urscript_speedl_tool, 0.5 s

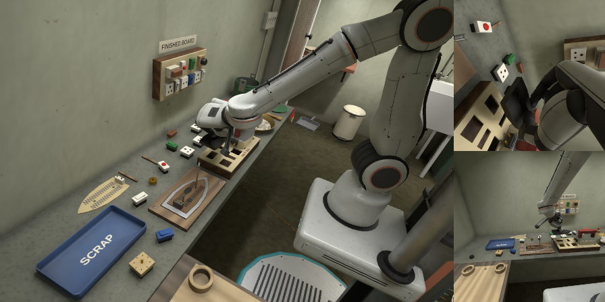R 56 504 837, 31 74 60, -89 0 46, 0, tips 25 53 155, 26 83 156, 9 64 89, -14 60 79, -31 59 72. Camera 642, 10 56 82, 99 -17 0

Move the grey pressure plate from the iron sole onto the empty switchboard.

speedl(in_tool([0.080, 0.006, 0.125, 0.00, 0.00, 0.00]), a=5)
rq_move(255)
set_thumb([0.000, 0.000, 0.000])
set_index([0.000, 0.000, 0.000])
set_middle([0.000, 0.000, 0.000])
set_ring([0.000, 0.000, 0.000])
set_little([0.000, 0.000, 0.000])
